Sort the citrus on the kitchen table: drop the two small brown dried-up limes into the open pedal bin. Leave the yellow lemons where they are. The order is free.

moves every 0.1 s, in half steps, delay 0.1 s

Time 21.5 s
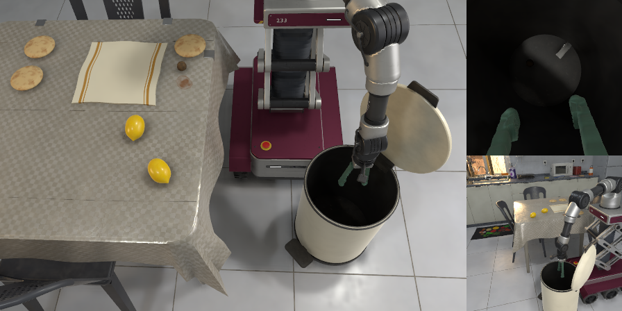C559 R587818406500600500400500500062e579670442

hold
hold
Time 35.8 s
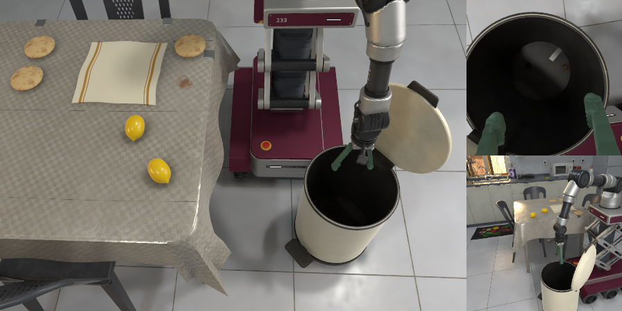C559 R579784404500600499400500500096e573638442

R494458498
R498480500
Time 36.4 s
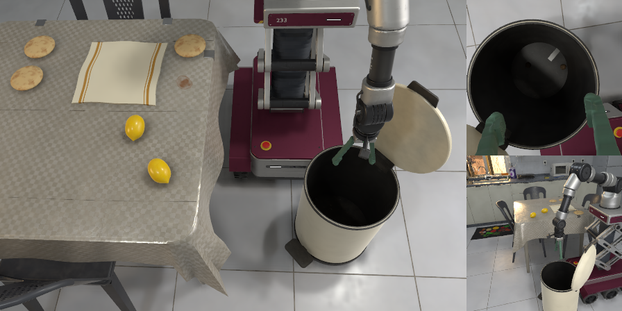C559 R578776403500600500400500500096e572629444

hold
hold
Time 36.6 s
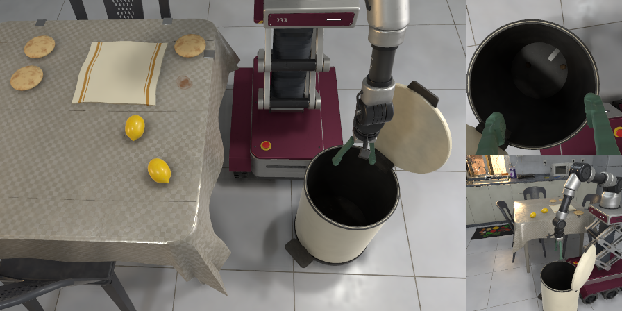C559 R578776403500600500400500500096e572629444

hold
hold
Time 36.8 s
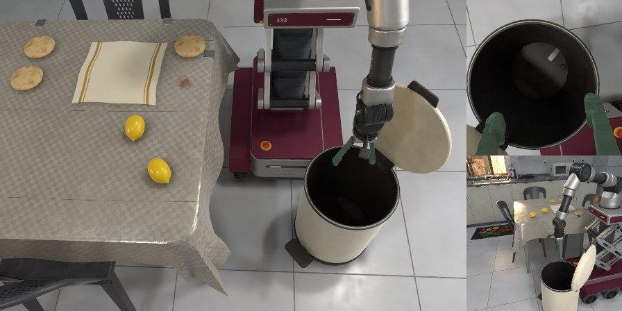C559 R578776403500600500400500500096e572629444

hold
hold
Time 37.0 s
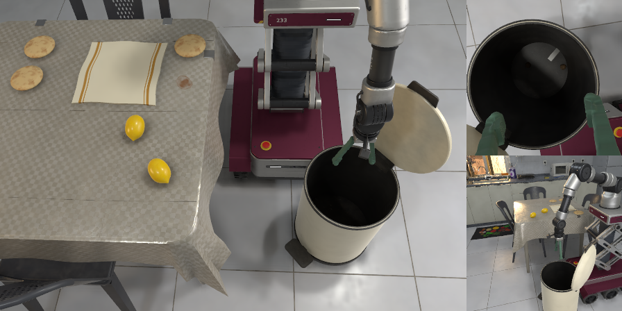C559 R578776403500600500400500500096e572629444

done
